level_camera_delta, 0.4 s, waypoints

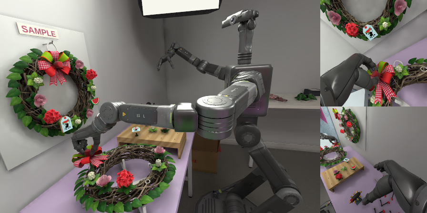R 46 27 1245, 7 88 -48, -99 0 -14, 96, tips 15 -12 123, 21 106 124, 4 106 125, -13 107 122, -28 104 102. L -301 299 503, -24 97 5, 95 25 -18, 17, tips 16 -30 124, 24 -62 125, 7 -62 125, -10 -41 59, -21 -41 53. Base. Camera 404, -2 27 96, 100 7 0

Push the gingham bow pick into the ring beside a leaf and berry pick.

R500500500500500500500 L500496500500500500503t500501500i500499500m500498500r500500500l501500500 B500500500
